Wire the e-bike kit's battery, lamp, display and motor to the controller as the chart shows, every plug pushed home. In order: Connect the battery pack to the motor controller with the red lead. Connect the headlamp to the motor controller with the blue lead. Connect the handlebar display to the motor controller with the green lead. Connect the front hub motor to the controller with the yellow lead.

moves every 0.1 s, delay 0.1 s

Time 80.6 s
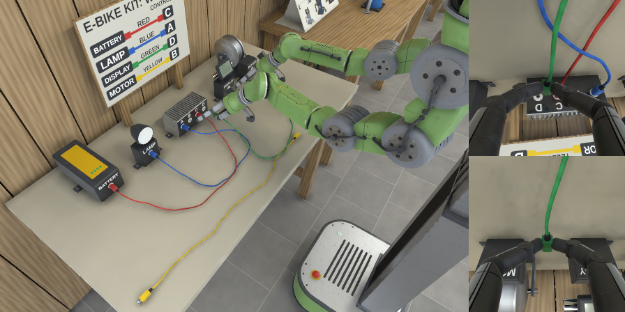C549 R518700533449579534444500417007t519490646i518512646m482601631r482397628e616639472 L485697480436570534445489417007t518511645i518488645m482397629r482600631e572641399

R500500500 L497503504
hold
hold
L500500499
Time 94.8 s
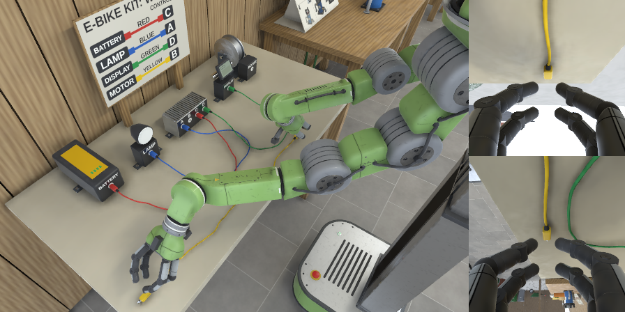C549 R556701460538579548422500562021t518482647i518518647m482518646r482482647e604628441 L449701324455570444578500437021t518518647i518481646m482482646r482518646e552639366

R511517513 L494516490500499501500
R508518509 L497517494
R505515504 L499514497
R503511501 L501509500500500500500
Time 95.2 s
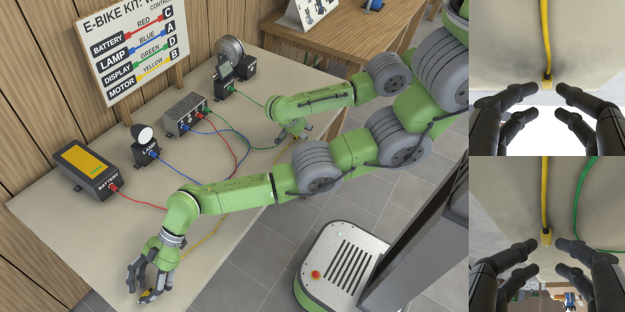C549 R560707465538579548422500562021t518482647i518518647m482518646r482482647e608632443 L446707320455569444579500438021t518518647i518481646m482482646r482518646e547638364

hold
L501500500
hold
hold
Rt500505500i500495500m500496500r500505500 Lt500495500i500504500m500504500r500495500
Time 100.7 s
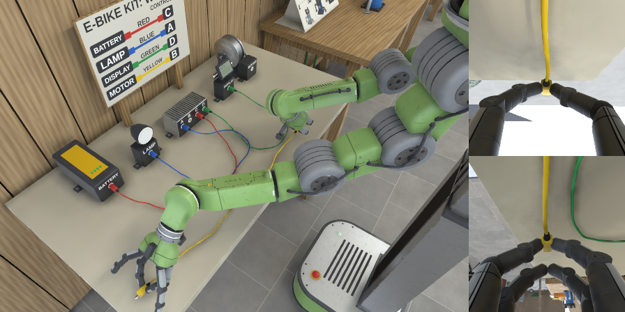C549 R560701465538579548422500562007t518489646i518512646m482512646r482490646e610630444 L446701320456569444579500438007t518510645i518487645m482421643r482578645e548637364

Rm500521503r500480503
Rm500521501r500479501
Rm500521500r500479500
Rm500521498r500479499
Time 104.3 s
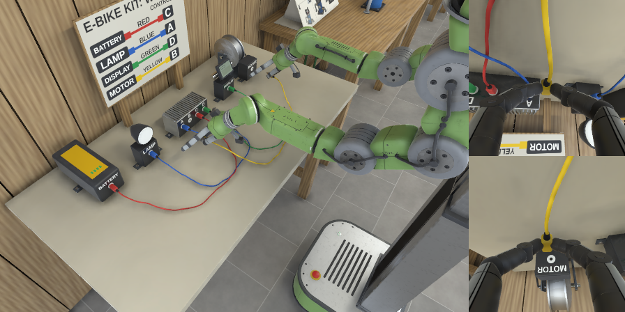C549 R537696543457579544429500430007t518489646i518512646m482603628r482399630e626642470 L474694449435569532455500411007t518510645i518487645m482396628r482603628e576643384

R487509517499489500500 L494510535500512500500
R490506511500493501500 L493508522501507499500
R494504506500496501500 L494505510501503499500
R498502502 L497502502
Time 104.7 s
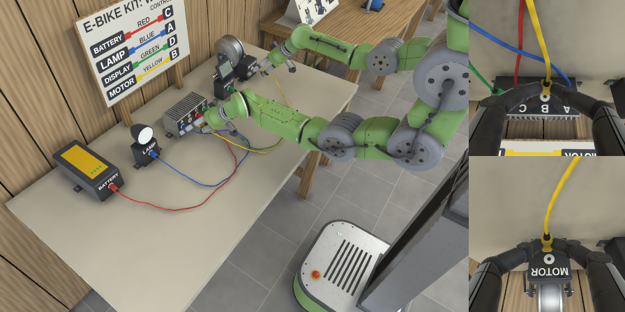C549 R531699551450579536441500419007t518489646i518512646m482603628r482399630e620639478 L472699466442569543441500420007t518510645i518487645m482396628r482603628e568641391

hold
hold
hold
hold
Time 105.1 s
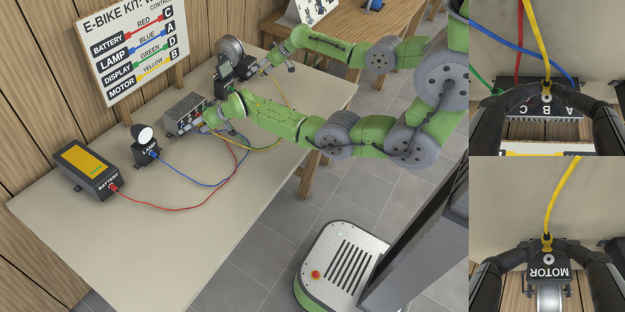C549 R530700551450579535442500418007t518489646i518512646m482603628r482399630e619639479 L471699466442569544440500420007t518510645i518487645m482396628r482603628e566641392

hold
R500500499
L501501499
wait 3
R494499503m500501500r500498499 L494500504500499500500
R488499507 L489500508500498500500
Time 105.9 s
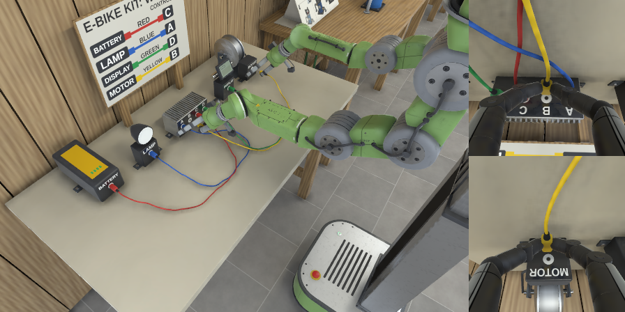C549 R530700551450579535442500418007t518489646i518512646m482603628r482399630e619639479 L471699466442569543440500420007t518510645i518487645m482396628r482603628e566641392

R487499508500500499500r500498499 L488500510500498500500
R489500506 L490501508500498500500
R492499505 L493499505
R495499504 L495499503
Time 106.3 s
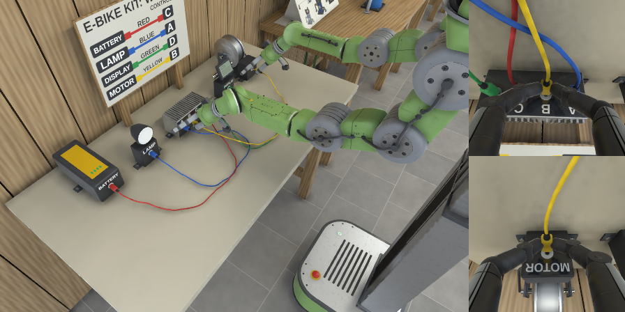C549 R525700554450579535442500418007t518489646i518512646m482604628r482396628e614635483 L466700470441569542442500418007t518510645i518487645m482396628r482603628e561639397

R496499503 L496499503
R495500503 L495500503
R494500504 L494501504
R493501505 L493501505
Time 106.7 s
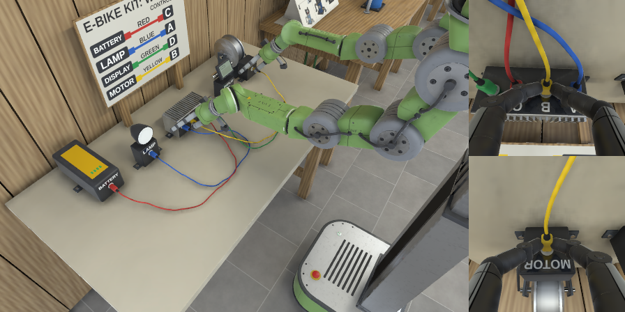C549 R523699556451580535442500418007t519489646i518512646m482604628r482396628e611633485 L464699471441569542443500418007t518510645i518487645m482396628r482603628e559637399

R492500506 L492500506
R491500506500500501500 L491500506
hold
hold
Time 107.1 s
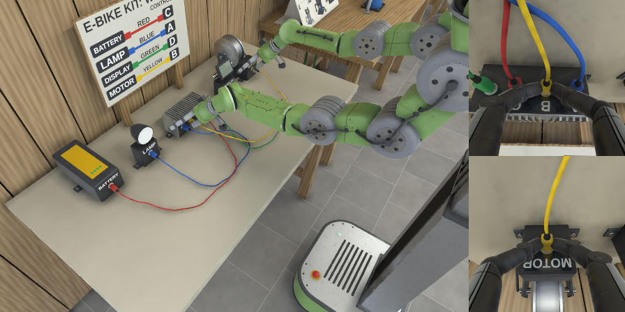C549 R521699557451580534443500418007t519489646i518512646m482604628r482396628e609631487 L463699472441570541443500418007t518510645i518487645m482396628r482603628e557636400

R497500502 L497500502
R500500500 L500500500
R501500499 L501500499
R502500499 L502500499
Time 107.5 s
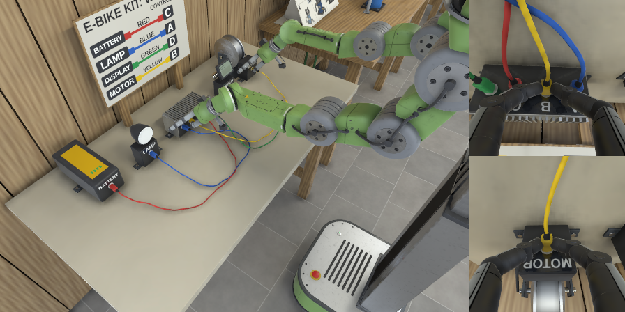C549 R521699556451580534443500418007t519489646i518512646m482604628r482396628e609632487 L463699472441569542443500418007t518510645i518488645m482396628r482603628e558636400

hold
R501500499
hold
hold
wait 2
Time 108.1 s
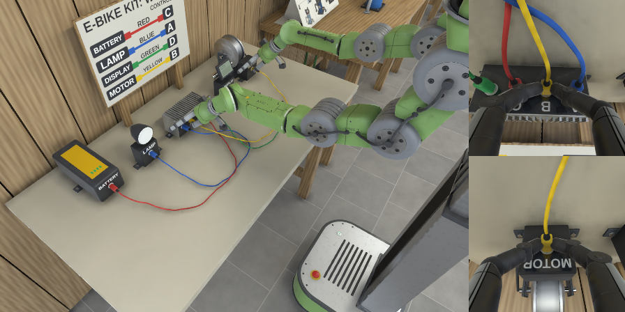C549 R521699556450579535442500418007t519489646i518512646m482604628r482396628e610633486 L463699472441569542443500418007t518511645i518488645m482396628r482603628e558637399

R502500499 L502500499
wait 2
Lt500506500i500505496
Lt500509500i500491499
Lt500510500
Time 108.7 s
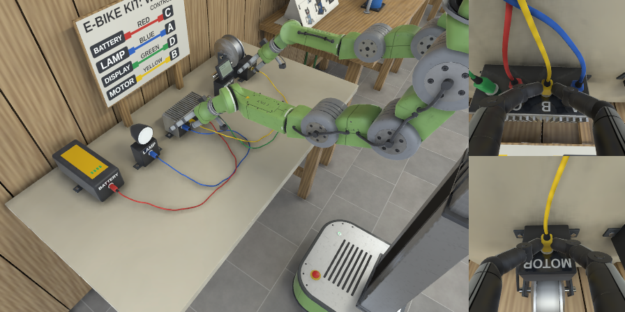C549 R522699556450579535442500418007t518489646i518512646m482604628r482396628e611633486 L463699472441569542443501418010t518514646i518488644m482396628r482603628e559637399

Lt500505500i500490500
Lt500498501i500496502
Lt500491499i500501503
Lt501489498i500508502
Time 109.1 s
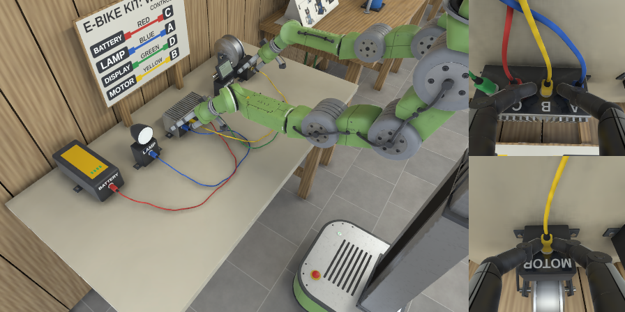C549 R522699556450579535442500418007t518489646i518512646m482604628r482396628e611633486 L463699472441569542443500418022t518518646i518480644m482396628r482603628e559637399

Lt500496500i500508502
Lt500498499
Lt500498497i500502499
Lt500498496i500499497
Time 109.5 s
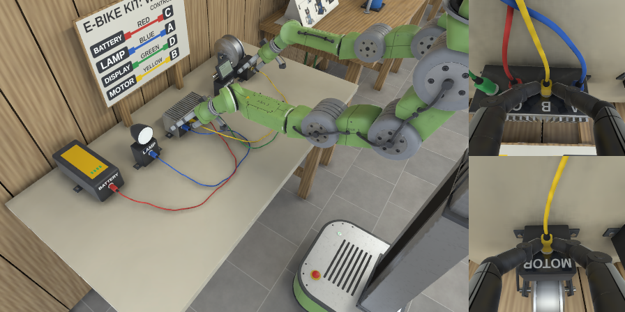C549 R522699556450579535442500418007t518489646i518512646m482604628r482396628e611633486 L463699472441569542443500418011t518512645i518485647m482396628r482603628e559637399

Lt500498496i500494498
Rt500515491i500470483 Lt500496495i500493498
Rt500483499i500510500 Lt500495496i500496499
Rt500485498i500508499 Lt500495499i500501500
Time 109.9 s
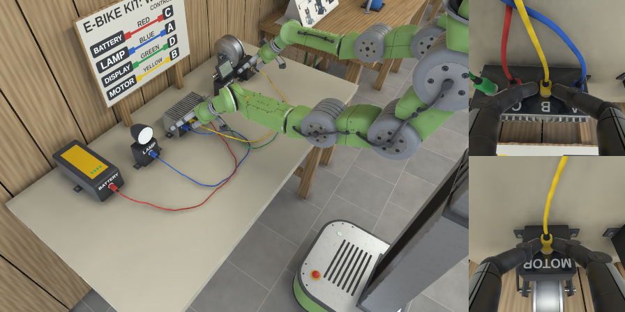C549 R522699556450579535442500418008t518488646i518512646m482604628r482396628e611633486 L463699472441569542443500418015t518511641i518481644m482396628r482603628e559637399

Rt500484497i500508498 Lt500496503i500504502
Rt500497501i500507500 Lt500497505
Rt500505502i500502501 Lt500500506i500502501
Rt500508503i500500502 Lt500502504i500502499
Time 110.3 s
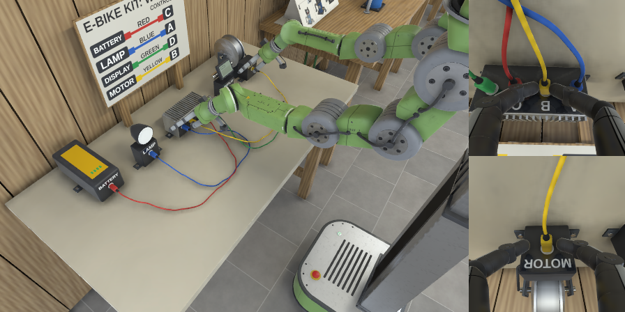C549 R522699556450579535442500418032t518473644i518520645m482604628r482396628e611633486 L463699472441569542443500418012t518510645i518483646m482396628r482603628e559637399

Rt500506501 Lt500502501i500502498
Rt500504500 Lt500502497
Lt500508498
Rt500502499 Lt500511498
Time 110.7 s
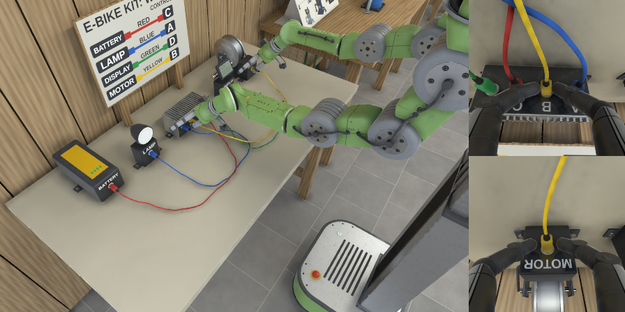C549 R522699556450579535442500418023t518481646i518520646m482604628r482396628e611633486 L463699472441569542443500418014t518513646i518484645m482396628r482603628e559637399

Lt500502498i500500501
Lt500496500i500499501
Lt500493501
Rt500499501 Lt500497502
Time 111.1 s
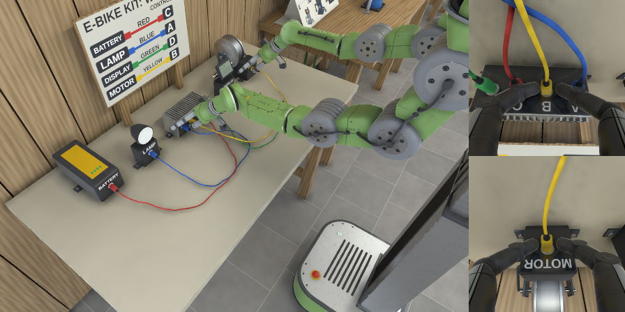C549 R522699556450579535442500418021t518483645i518520646m482604628r482396628e611633486 L463699472441569542443500418017t518517645i518484646m482396628r482603628e559637399

R503497498i500499500m500465518r500535518 L503498497t500500501i500501501m500535518r500465518
R506492495m500459518r500541518 L507493495m500541518r500459518
R510486493m500465513r500534513 L511488492
R512481491m500482503r500519503 L515484489m500519503r500482503
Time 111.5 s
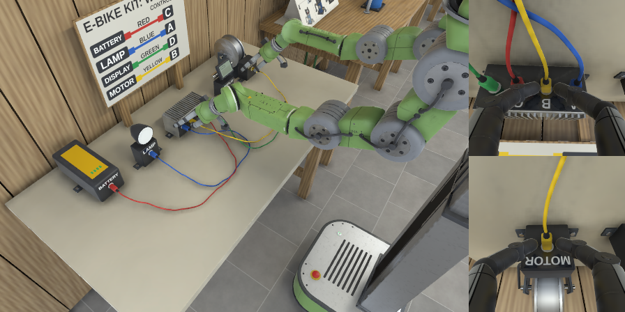C549 R523697555450580535443500418022t518481646i518519646m482571645r482429645e612633485 L465697471441569542443500418016t518516646i518484646m482429645r482570645e560638398

R512482491m500487501r500515501 L514485490m500514501r500486501
R509488494m500488500r500513500 L510489493m500513500r500487500
R504494497m500488500r500513500 L505495497m500513500r500488500
Rm500488500r500513500 L502499499m500512500r500488500
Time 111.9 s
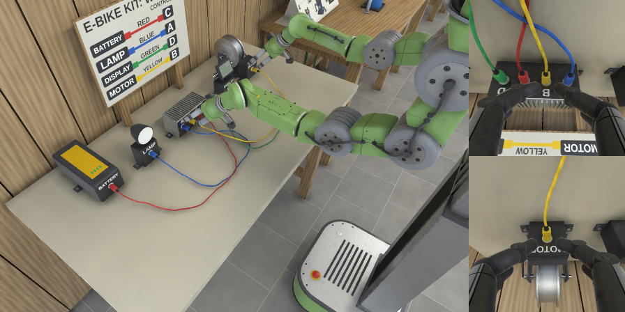C549 R528690552450579535442500418021t518482646i518519646m482553647r482448646e617635481 L470692467441569542443500418016t518516646i518484646m482447646r482552646e566639393

Rm500488500r500513500 Lm500513500r500488500
Rm500488500r500512500 Lm500513500r500488500
Rm500488500r500512500 Lm500512500r500488500
Rm500488500r500512500 Lm500512500r500488500
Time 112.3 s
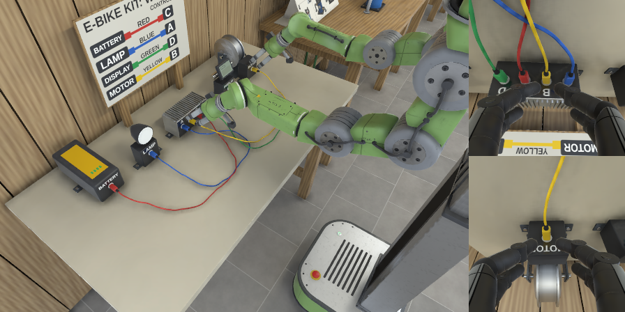C549 R527690552450579535442500418021t518481646i518519646m482539647r482463646e617635480 L470692467441569542443500418016t518516646i518484646m482463646r482538647e567639393

Rm500488500r500512500 Lm500512500r500488500
Rm500488500r500512500 Lm500512500r500488500
R503498498t500491500i500508500m500497500r500501500 L502499498t500509500i500490500m500503500r500496500
R509492493t500486500i500514500m500507500r500492500 L508493492499500500500t500515500i500485500m500494500r500505500
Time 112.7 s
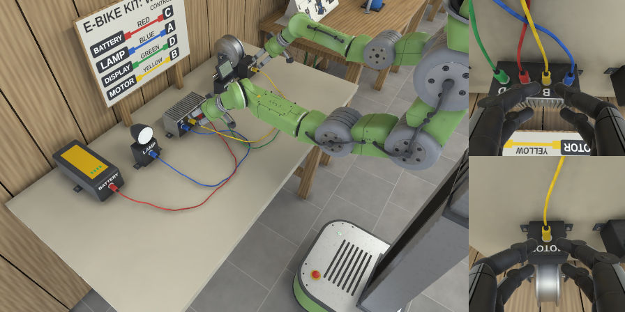C549 R527690552450579535442500418022t518481646i518519646m482525647r482477646e617635480 L470691467441569542443500418016t518516646i518484647m482477646r482524647e567639393

R517485487t500482500i500518500m500514500r500485500 L515486484498500498500t500518500i500481500m500487500r500513500
R527480478499500499500t500483500i500519500m500517500r500482500 L522480474497501496500t500518500i500481500m500483500r500516500
R534479470499500498500t500483500i500519500m500518500r500481500 L526477465496501494500t500518500i500481500m500482500r500518500
R537481466499501498500t500483500i500519500m500518500r500481500 L527478460495500493500t500518500i500481500m500482500r500518500
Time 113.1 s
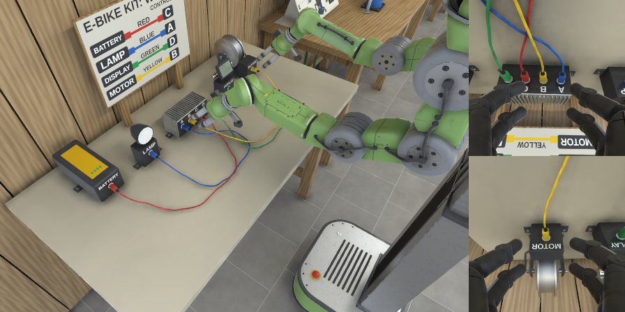C549 R536683546451580534442500418064t518460646i518539647m482540647r482461647e624637475 L477685459444573540442500419060t518538647i518463647m482462647r482537647e572639388

R536485466t500482500i500518500m500518500r500482500 L525481460495500493500t500517500i500482500m500482500r500519500
R531489470499500499500t500485500i500518499m500518499r500482499 L521486465495501493500t500517500i500482500m500482500r500518500
R525493476498500498500t500483500i500518500m500518499r500482500 L516490472496501494500t500517500i500482500m500482500r500518500
R517496484i500514500m500515500r500486500 L510494481497500496500t500516499i500484499m500484499r500516499
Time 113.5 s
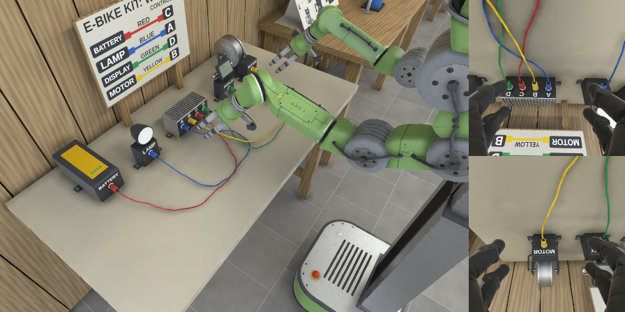C549 R550677532452581534442500419109t518438647i518563647m482562647r482437647e637640463 L487677444451580535441500419106t518561647i518439647m482439647r482561647e580637380

R509499491t500493500i500508500m500509500r500492500 L506497489t500509500
Rt500496500 Lm500495500
R501501499
hold
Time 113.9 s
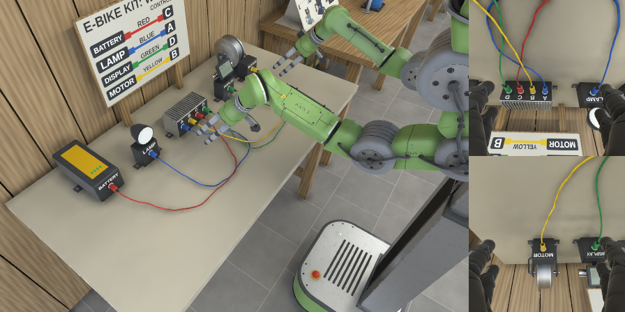C549 R554676529453582533442500419126t518427647i518574647m482574647r482426647e641640460 L489676440453582534442500419126t518574647i518426646m482426646r482574646e583636377

hold
hold
hold
hold
